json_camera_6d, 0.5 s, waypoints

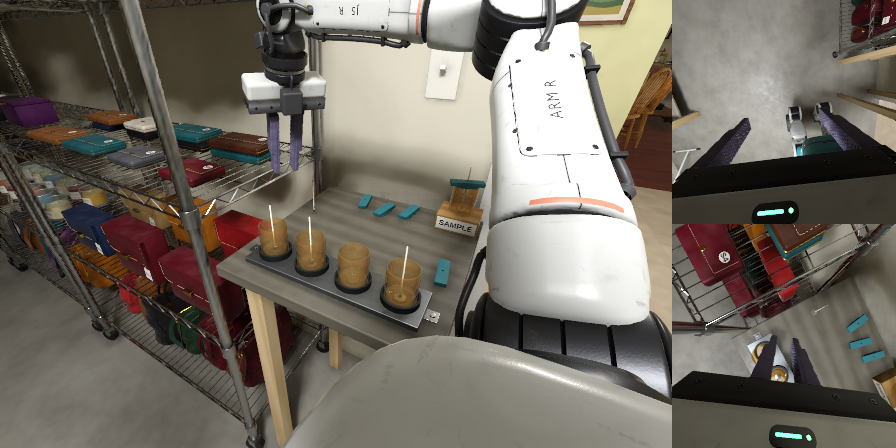R -101 -119 597, -12 70 70, 91 -21 36, 26. L -378 102 -55, 0 85 52, 48 -45 75, 128. Base. Head -61 31. Camera 388, 0 -86 -52
{"right": {"position": [-0.101, -0.119, 0.597], "rotation": [-0.398, -0.682, 0.613, 0.910, -0.208, 0.360], "gripper": 0.026}, "left": {"position": [-0.378, 0.102, -0.055], "rotation": [-0.875, -0.251, 0.415, 0.485, -0.454, 0.747], "gripper": 0.128}, "base": [0.000, 0.000, 0.000], "head": [-1.063, 0.544]}

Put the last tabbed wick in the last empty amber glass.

{"right": {"position": [-0.059, -0.157, 0.710], "rotation": [-0.256, -0.716, 0.650, 0.963, -0.133, 0.233], "gripper": 0.026}, "left": {"position": [-0.379, 0.101, -0.055], "rotation": [-0.874, -0.251, 0.416, 0.485, -0.454, 0.747], "gripper": 0.128}, "base": [0.000, 0.000, 0.000], "head": [-1.062, 0.544]}
